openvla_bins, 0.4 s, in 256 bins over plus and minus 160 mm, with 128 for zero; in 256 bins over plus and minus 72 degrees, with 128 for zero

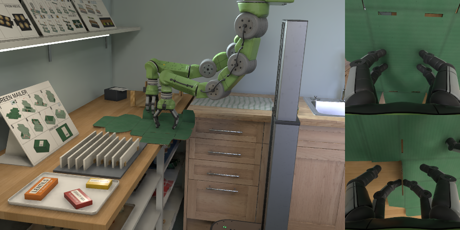R -119 -24 2120, -4 98 18, -16 17 -97, 83, tips 18 -54 147, 18 46 146, -18 6 143, -18 -8 144. L -34 55 1979, -2 96 27, -99 -6 15, 70, tips 18 43 146, 18 -43 147, -18 -43 146, -18 43 146. Base. Camera 1477, 2 -96 -27

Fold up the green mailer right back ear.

158 122 120 128 128 128 169 128 128 128 128 128 128 128 128 128 128 128 128 128 128 128 128 128 128 112 128 128 128 128 128 128 128 128 128 128 128 128 128 128 128
